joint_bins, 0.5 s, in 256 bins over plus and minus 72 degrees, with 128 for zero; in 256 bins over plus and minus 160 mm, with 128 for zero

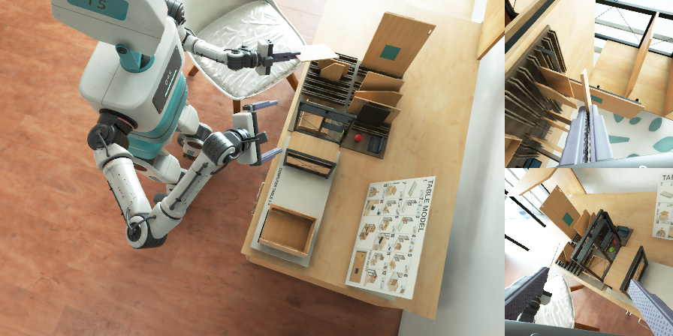R joints 99 47 -64 104 103 -71 -131, 505 -70 501, 38 65 -66, 35 -76 -55, 128. L joints -14 20 -7 129 -42 -62 -6, 482 392 213, 81 53 -24, -6 49 87, 4. Torso joints 380. Base. Camera 581 -513 1482, -10 30 -95, 96 29 -1

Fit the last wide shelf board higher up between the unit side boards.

128 128 128 128 128 128 128 255 127 109 98 114 68 104 119 0 128 128 128 128
